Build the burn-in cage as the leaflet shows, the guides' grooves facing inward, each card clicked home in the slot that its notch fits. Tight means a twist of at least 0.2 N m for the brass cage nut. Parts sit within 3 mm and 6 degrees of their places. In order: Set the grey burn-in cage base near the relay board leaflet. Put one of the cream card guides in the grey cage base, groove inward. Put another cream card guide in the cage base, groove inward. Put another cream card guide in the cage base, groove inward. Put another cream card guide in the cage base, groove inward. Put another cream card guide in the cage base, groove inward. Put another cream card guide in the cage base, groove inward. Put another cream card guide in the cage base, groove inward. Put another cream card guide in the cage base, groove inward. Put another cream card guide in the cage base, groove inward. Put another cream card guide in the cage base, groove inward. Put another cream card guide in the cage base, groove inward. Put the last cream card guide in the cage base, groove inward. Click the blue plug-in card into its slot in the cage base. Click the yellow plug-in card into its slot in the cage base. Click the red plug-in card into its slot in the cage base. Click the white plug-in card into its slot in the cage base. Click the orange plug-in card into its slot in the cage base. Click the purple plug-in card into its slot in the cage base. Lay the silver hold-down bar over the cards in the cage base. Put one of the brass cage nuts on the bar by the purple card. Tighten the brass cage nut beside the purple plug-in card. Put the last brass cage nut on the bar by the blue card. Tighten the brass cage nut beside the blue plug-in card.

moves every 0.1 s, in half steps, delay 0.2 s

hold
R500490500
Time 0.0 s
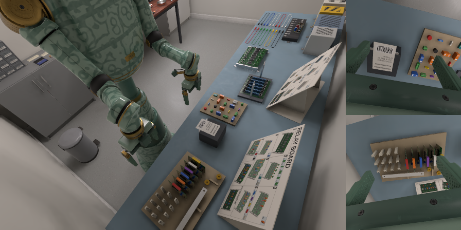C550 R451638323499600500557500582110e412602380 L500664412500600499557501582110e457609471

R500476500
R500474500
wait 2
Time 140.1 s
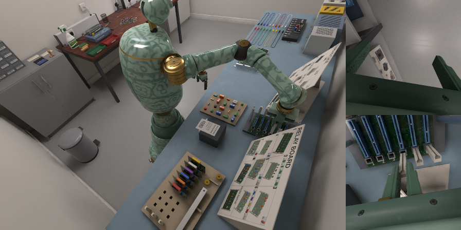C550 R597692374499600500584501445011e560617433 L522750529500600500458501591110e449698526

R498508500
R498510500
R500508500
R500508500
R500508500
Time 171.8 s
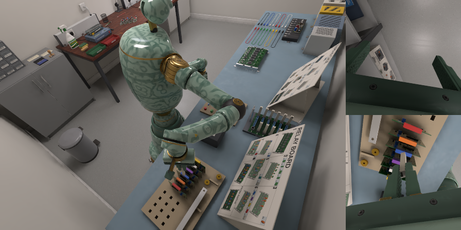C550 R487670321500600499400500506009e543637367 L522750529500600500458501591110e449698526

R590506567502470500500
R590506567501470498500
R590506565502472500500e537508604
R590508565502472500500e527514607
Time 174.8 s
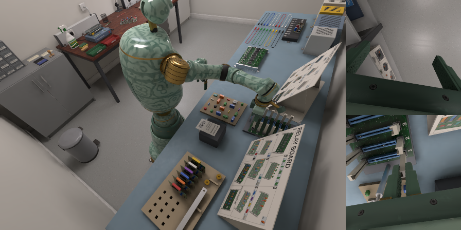C550 R578693386500600500445500416009e545658448 L522750529500600500458501591110e449699526

R498510500
R500508500
R500510500
R500510500
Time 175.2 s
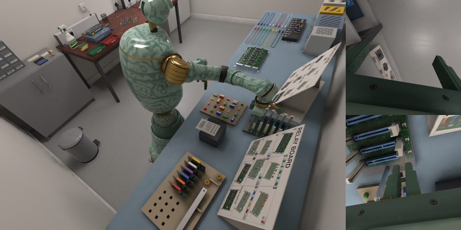C550 R578695386500600500445499416009e544661447 L522750529500600500458501591110e449699526

R500510500
R500508500
R500508500
hold
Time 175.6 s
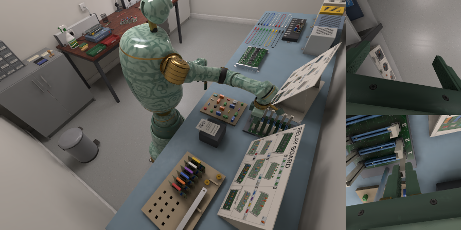C550 R578697386500600499445499416009e543663447 L522750529500600500458501591110e449699526

hold
hold
R500500500500500500513
hold
hold
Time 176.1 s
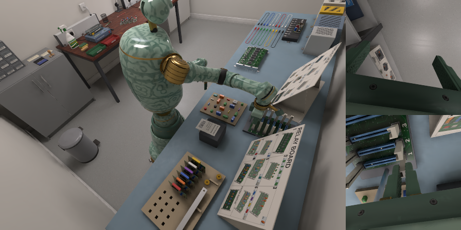C550 R578698386499600499445499416021e543663447 L522750529500600500458501591110e449699526

hold
R498488499
R498466499
R488448493
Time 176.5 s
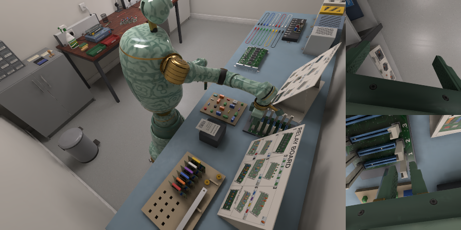C550 R578698386499600499445499416022e543663447 L522750529500600500458501591110e449699526

R471438480
R448446463500502500500
R428462449
R416476440500504500500e526474469
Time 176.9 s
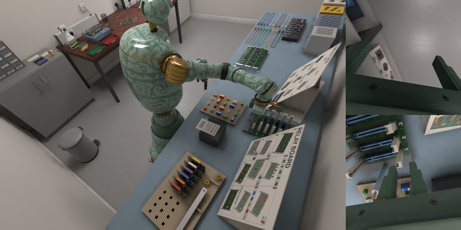C550 R574687383500600500445500416022e549651448 L522750529500600500458501591110e449698526

R413484438
R413488438499502502500
R413490438499502502500
R411492437499504502500
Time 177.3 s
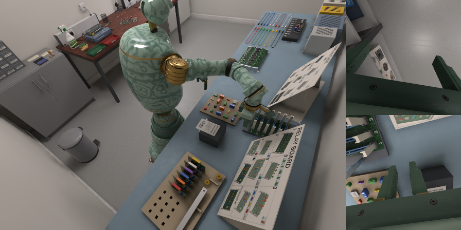C550 R557682371501600500443500418022e555645440 L522750529500600500458501591110e449699526

R411494437
R411496437498504500500
R413496436e511488407
R411496437e505492400
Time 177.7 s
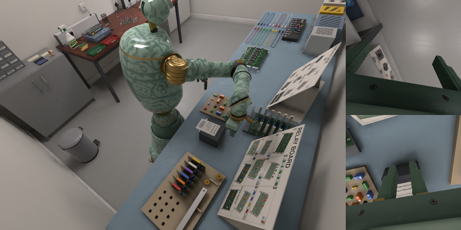C550 R538681358500600499442500419022e560640424 L522750529500600499458501591110e449699526

R411498437499502502500
R413498438499504502500
R413498436498504500500
R413500436
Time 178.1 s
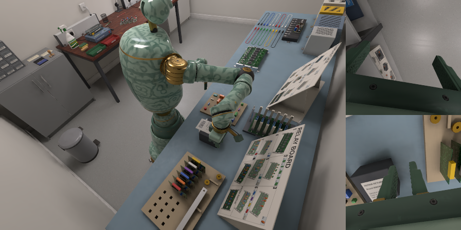C550 R517680343500600499440499420022e559637402 L522750529500600500458501591110e449699526

R413504436498502500500
R413506438499504502500e456498403
R413508436499504502500e449504407
R420514441
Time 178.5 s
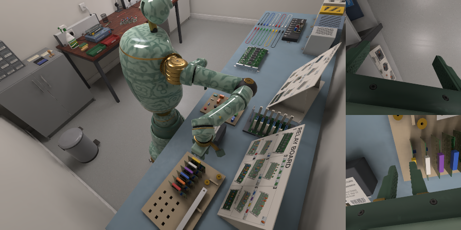C550 R501681332500600499438499421022e552634379 L522750529500600499458501591110e449699526

R431518451498502500500
R448522463
R468524477
R485518487
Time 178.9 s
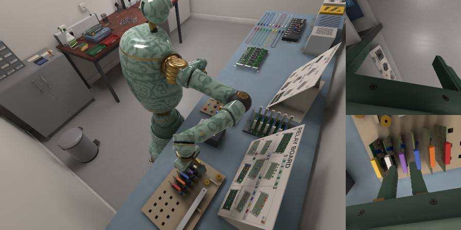C550 R485684321500600499437499422022e542634365 L522750529500600500458501591110e449699526

hold
hold
hold
R500512500500502502500
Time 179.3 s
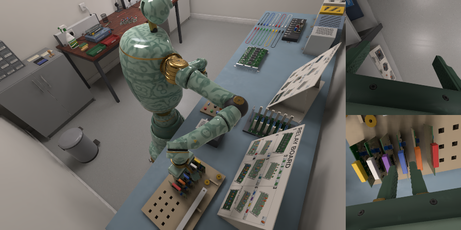C550 R482687318500600498437499422022e540634363 L522750529500600500458501591110e449699526

R500526500
R500532500500500502500
R498528500
R498520500
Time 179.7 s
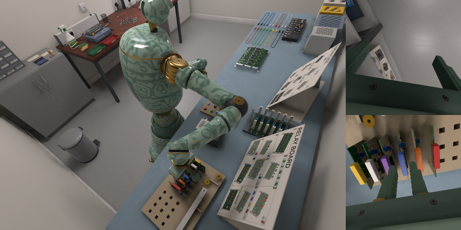C550 R482691318499600499436498423022e540636363 L522750529500600500458501591110e449699526

R500514500500500500478
hold
hold
hold
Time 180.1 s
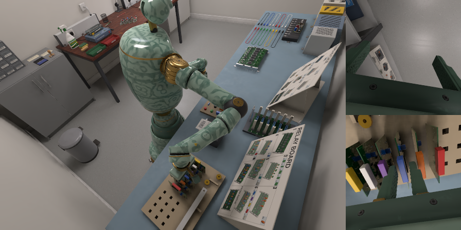C550 R482695318498600499436498423009e540637364 L522750529500600500458501591110e449699526

R500496500
R500480500
R500456500
R500426502e501484498
R505402505502496500500e504478499
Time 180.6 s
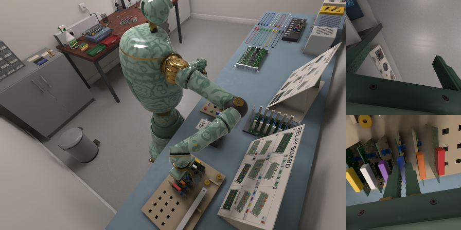C550 R482692318498600499436498423009e541635364 L522750529500600500458501591110e449699526

R515392513502492500500
R527394520500488498500
R545408534500480498500e533442533
R561426549502472500500e547426559
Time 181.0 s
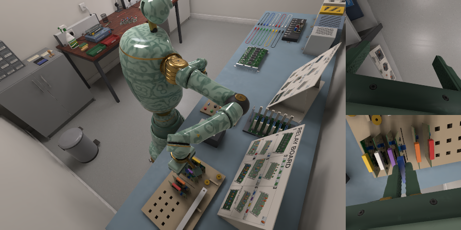C550 R484672320498600499439498420009e543629365 L522750529500600500458501591110e449698526

R574450560502464500500e555422586
R583472564502460500500e555420608
R588488567502458500500e545424621
R588496569502458500500e532428626
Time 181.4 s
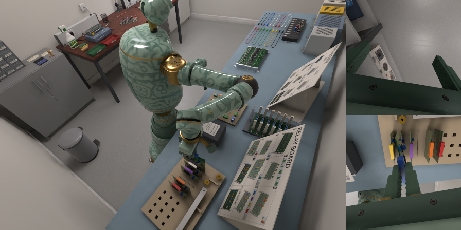C550 R498659331499600498458498409009e554614382 L522750529500600500458501591110e449699526

R588500569502458500500e518436627
R588500569502458500500e511460623
R588500569502458500500
R588502567502458500500
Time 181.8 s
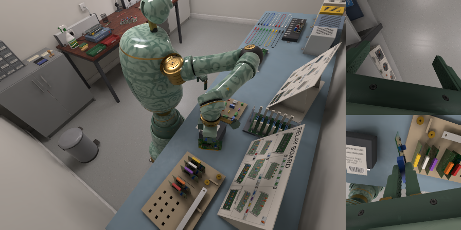C550 R520658347499600499492499400009e559602409 L522750529500600500458501591110e449699526

R588504567501458498500
R588502567501458498500
R588502569502458500500
R588504569502458500500e479518585
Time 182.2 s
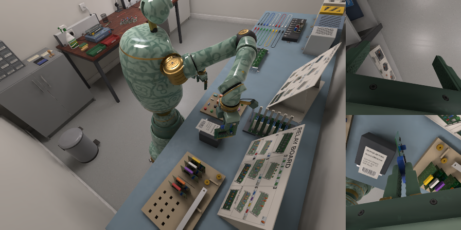C550 R537659360500600499519499402009e558602432 L522750529500600500458501591110e449699526

R588506567502458500500e479522575
R590508565502460500500e478518563
R590510567502460500500e477514557
R588510567501458498500
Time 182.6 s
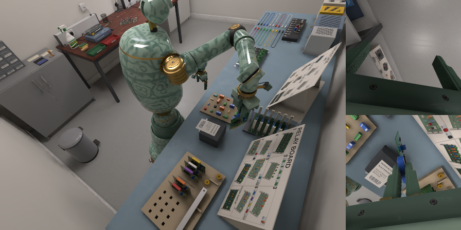C550 R555660374499600499549500413009e553606449 L522750529500600500458501591110e449699526

R586514568501458498500
R585518564502460500500
R575526556500466500500
R560532545500472500500
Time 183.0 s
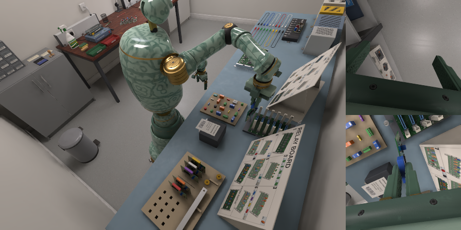C550 R574663389499600500573500431009e549609457 L522750529500600500458501591110e449699526

R535534525501484498500
R514530507501494498500
R502520500
hold
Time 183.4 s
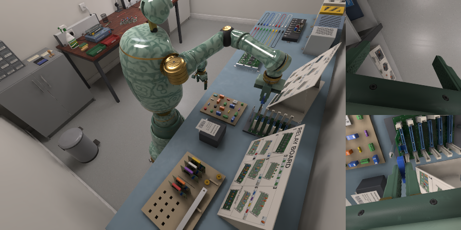C550 R585670397500600500583500445009e548614459 L522750529500600500458501591110e449699526

hold
hold
R498500499
R498506500
R498510500
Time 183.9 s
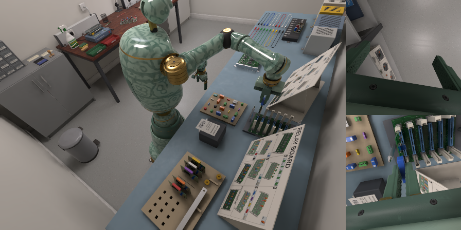C550 R585671397500600500583500445009e548615460 L522750529500600500458501591110e449699526

R498510500
R498508500
R500508500
R500510500
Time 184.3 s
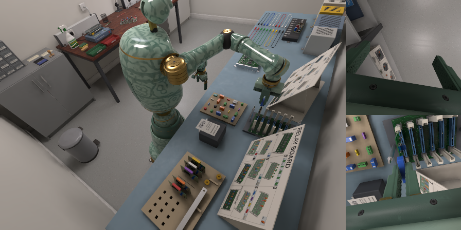C550 R585673397500600500583500444009e548616460 L522750529500600500458501591110e449699526

R500510500
R498508499
hold
hold
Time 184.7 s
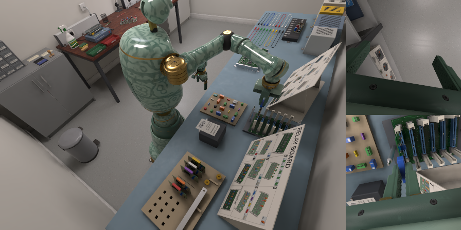C550 R585676397500600500583500444009e548618460 L522750529500600500458501591110e449699526

R500498500
hold
R500506500
R498520500
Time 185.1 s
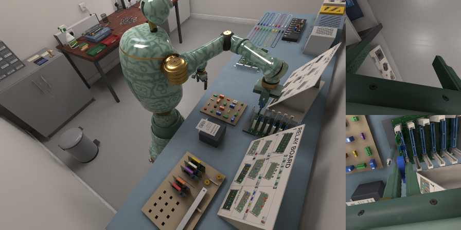C550 R585676397500600500583500444009e548618460 L522750529500600500458501591110e449699526

R498532500
R498538500
R500538500
R500536500
